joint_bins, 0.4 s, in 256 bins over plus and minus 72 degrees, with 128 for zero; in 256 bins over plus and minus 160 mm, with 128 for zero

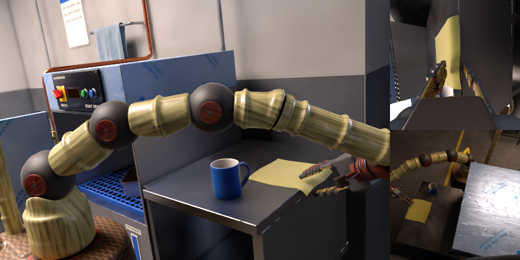R joints 55 60 15 40 47 106 -50, 574 -439 902, 27 83 -48, -1 -50 -86, 48. Torso joints 117. Camera -254 -806 1298, 70 68 -23, 67 -73 -12

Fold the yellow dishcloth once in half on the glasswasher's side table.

128 127 127 128 129 130 129 71 128
